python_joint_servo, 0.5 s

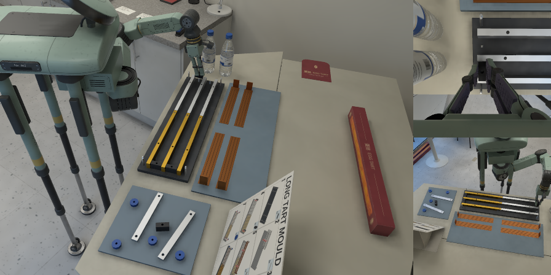R joints -105 101 61 118 66 97 -5, 541 247 80, 22 -5 -97, -26 -97 0, 15. Torso joints 606. Base. Camera 509 -1084 933, 5 72 -69, 100 -1 5
arm.servo_j([-1.840, 1.766, 1.058, 2.065, 1.158, 1.685, -0.085])
arm.gripper.move(0.015)
torso.move(0.606)
base.move(0.000, 0.000, 0.000)

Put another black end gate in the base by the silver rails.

arm.servo_j([-1.891, 1.696, 1.032, 2.112, 1.183, 1.627, -0.071])
arm.gripper.move(0.000)
